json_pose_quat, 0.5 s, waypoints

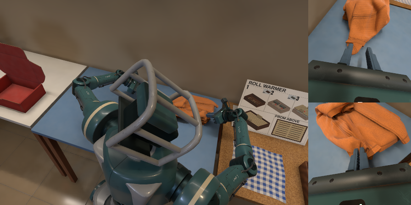R 617 3 886, 8 74 -66, 99 -11 0, 4. L 500 405 881, 42 -75 -51, -89 -46 -5, 34. Base. Camera -206 -237 1808, 53 43 -73, 66 -75 4
{"right": {"position": [0.617, 0.003, 0.886], "rotation": [0.274, -0.681, -0.607, -0.305], "gripper": 0.004}, "left": {"position": [0.500, 0.405, 0.881], "rotation": [0.237, 0.736, -0.464, 0.432], "gripper": 0.034}, "base": [0.000, 0.000, 0.000]}

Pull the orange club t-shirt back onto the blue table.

{"right": {"rotation": [0.273, -0.681, -0.607, -0.305], "gripper": 0.002}, "left": {"position": [0.515, 0.378, 0.944], "rotation": [0.215, 0.748, -0.469, 0.417], "gripper": 0.040}}
